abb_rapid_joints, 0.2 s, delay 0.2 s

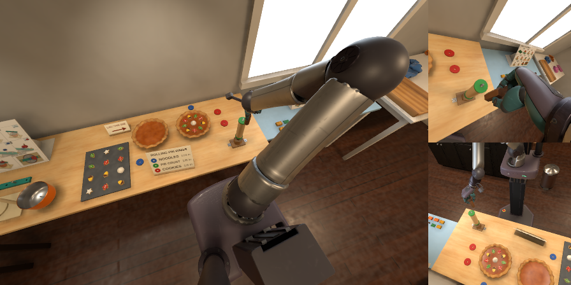R joints 71 35 48 122 77 -33 -74, 435 -247 342, -1 0 -100, 65 -76 0, 10, tips 15 29 124, 15 63 125, 7 45 63, -10 43 56, -22 42 50. Torso joints 933. Base. Camera 3 127 983, 47 -20 -86, -39 -92 0
MoveAbsJ [71.1,34.6,48.0,122.2,77.2,-33.5,-74.3], vmax, fine, tool0;
g_MoveTo 9.8;
Set_thumb [15.1,28.9,123.8];
Set_index [15.3,62.7,125.0];
Set_middle [6.5,44.8,62.8];
Set_ring [-10.0,43.0,55.8];
Set_little [-21.9,41.9,50.5];
Set_torso [933.0];
Set_base [0.0,0.0,0.0];

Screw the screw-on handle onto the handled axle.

MoveAbsJ [69.9,37.8,46.3,115.6,79.8,-30.7,-83.0], vmax, fine, tool0;
g_MoveTo 0.0;
Set_thumb [17.0,45.4,118.9];
Set_index [17.6,47.2,120.0];
Set_ring [-10.1,43.2,55.7];
Set_little [-21.5,42.0,50.4];
